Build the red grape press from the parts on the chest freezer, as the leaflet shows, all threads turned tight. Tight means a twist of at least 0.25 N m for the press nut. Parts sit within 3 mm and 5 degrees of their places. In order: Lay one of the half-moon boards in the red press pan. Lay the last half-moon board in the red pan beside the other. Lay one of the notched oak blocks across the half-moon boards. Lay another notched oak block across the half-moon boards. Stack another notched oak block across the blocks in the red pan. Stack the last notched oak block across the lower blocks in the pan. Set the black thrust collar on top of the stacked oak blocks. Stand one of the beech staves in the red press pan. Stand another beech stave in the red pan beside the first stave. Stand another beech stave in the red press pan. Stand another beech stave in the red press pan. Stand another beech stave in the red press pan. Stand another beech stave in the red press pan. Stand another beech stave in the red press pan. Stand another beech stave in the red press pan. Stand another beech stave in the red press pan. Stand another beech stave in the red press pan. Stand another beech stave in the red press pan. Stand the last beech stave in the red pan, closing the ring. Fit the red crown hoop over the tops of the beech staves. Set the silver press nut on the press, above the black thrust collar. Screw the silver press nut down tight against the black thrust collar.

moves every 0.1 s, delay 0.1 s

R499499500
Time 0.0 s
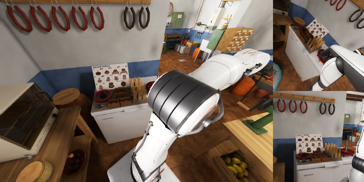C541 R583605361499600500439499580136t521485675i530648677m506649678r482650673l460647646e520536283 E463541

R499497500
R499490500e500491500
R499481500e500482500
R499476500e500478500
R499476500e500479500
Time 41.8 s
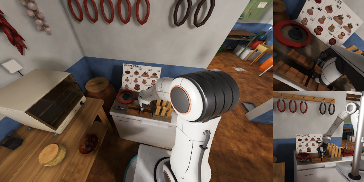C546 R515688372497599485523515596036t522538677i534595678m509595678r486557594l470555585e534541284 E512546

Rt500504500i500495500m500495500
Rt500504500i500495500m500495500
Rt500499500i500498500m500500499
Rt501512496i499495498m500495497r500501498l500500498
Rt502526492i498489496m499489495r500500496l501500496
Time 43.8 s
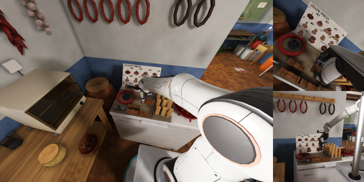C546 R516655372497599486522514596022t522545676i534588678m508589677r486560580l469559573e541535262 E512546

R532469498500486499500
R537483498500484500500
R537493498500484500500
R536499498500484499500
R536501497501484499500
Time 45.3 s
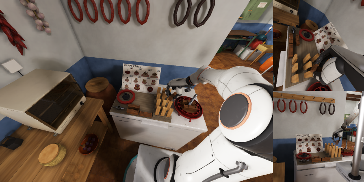C546 R574644370506600494435509576022t522545676i533588678m508589677r485561579l469559572e552536268 E512546

R562509495499472500500
R562515495499472501500
R556523496498474501500
R542532497498481500500
R526536498498488499500
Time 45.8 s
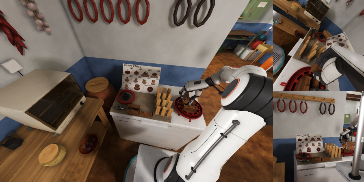C546 R605651368505600500406505534022t522545676i533588678m508589677r485561579l469559572e573547288 E512546

R513530497499493498500
R504520498
R499508499
hold
hold
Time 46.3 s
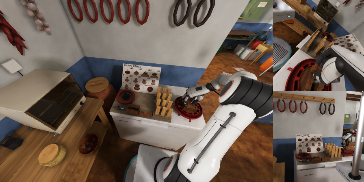C546 R613664367505600499403505523022t522545676i533588678m508589677r485561579l469559572e581555295 E512546

hold
hold
hold
R498499499
hold
hold
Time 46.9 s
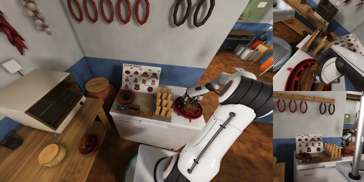C546 R612664367506600499403506523022t522545676i533588678m508589677r485561579l469559572e580554295 E512546

hold
R500500499500499500500
R501502498
R501503498500499500500
R501502499500499500500
R500502499
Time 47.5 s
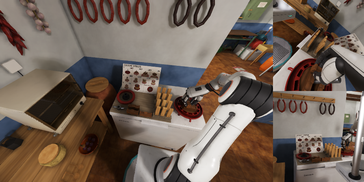C546 R613665367506600499403506522022t522545676i533588678m508589677r485561579l469559572e581555295 E512546

R500503499
R499504499
R499504499
R499504499
R500503500
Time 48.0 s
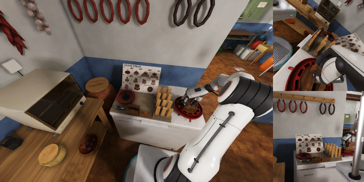C546 R613667367506600499402506521022t522545676i533588678m508589677r485561579l469559572e581556296 E512546

R500503500t502532489m500484494
R499502499
R499502499
R499502499
R499503499
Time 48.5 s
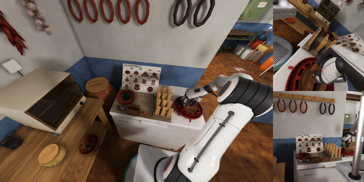C546 R613669367506600499402506521022t522545676i533588678m509589678r485561579l469559572e582556297 E512546

R499503499
R499499499
hold
hold
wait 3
R500498498t501526491i498485495m499487495
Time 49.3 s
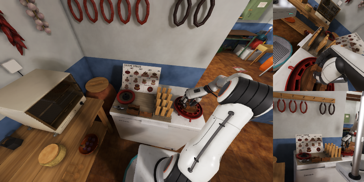C546 R613670367506600499402506521022t522545676i533588678m509589678r485561579l469559572e582557297 E512546

Rt500510497i499494498m500495498
Rt500499500i500501500m500501500
Rt500499500m500501500
Rt500499500i500502500m500502500
Rt500499500i500502500m500502500
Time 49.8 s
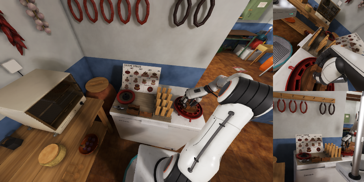C546 R613670367506600499402506521027t521543676i533590678m509591678r485561579l469559572e582556297 E512546

Rt500495500i500505500m500505500r500499501l500499501
R499498500t500494500r501496504l501497504
R499490499t500496500m500502500r500497509l501497508
R497479499500501500500r500500507
R490465498500505500500r500499504l501500503
R479458497500509500500r500500503l501500502
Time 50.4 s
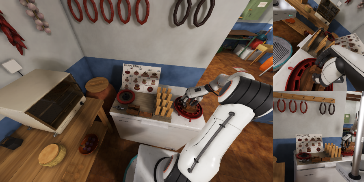C546 R612665367506600499403506522037t521537676i533595678m509595678r486558587l469556580e581555295 E512546

R463460496500516499500r500500503l501499503
R448469495499522499500r500500503
R439480494499526499500r500500503l500500503
R437490494500528499500r500500503
R436498494501529500500r500500502
